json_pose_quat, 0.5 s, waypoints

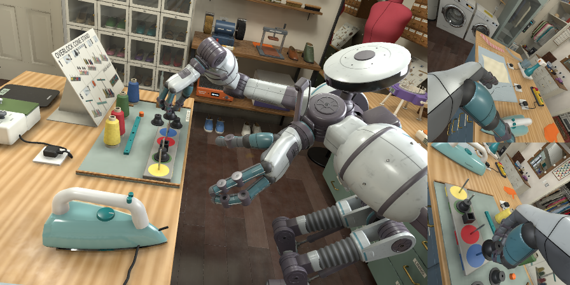R 750 -108 1012, 20 -14 -97, 75 66 6, 18, tips 21 36 153, 34 75 155, 9 75 154. L 603 434 1163, 89 -13 -43, -4 -97 22, 119, tips 21 14 152, 30 -130 154, 6 -130 154. Base. Camera 684 951 1523, -9 -85 -51, -98 0 18
{"right": {"position": [0.750, -0.108, 1.012], "rotation": [0.118, 0.413, 0.903, -0.021], "gripper": 0.018, "thumb": [0.021, 0.036, 0.153], "index": [0.034, 0.075, 0.155], "middle": [0.009, 0.075, 0.154]}, "left": {"position": [0.603, 0.434, 1.163], "rotation": [0.106, 0.844, 0.044, 0.524], "gripper": 0.119, "thumb": [0.021, 0.014, 0.152], "index": [0.030, -0.130, 0.154], "middle": [0.006, -0.130, 0.154]}, "base": [0.000, 0.000, 0.000]}

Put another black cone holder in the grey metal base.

{"right": {"position": [0.750, -0.107, 0.951], "gripper": 0.003, "thumb": [0.023, 0.054, 0.148], "index": [0.032, 0.064, 0.152], "middle": [0.008, 0.068, 0.151]}}
